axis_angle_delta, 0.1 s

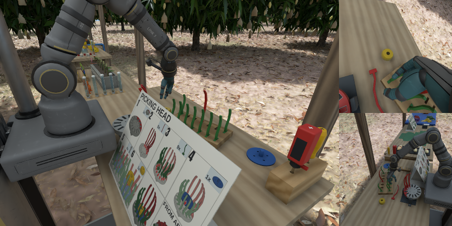R 448 92 160, -38 -4 -92, 78 52 -34, 16, tips 13 20 105, 13 60 106, 5 37 62. Base. Camera 86 -601 479, 44 77 -46, 87 -49 0

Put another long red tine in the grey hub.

position: -0.5 -5.8 -5.2; rotation: 0.95 -0.32 -0.07 15.0; gripper: 1.6; thumb: 0.0 0.0 0.0; index: 0.1 0.0 0.0; middle: 0.0 0.0 0.0
base: 0.0 0.0 0.0
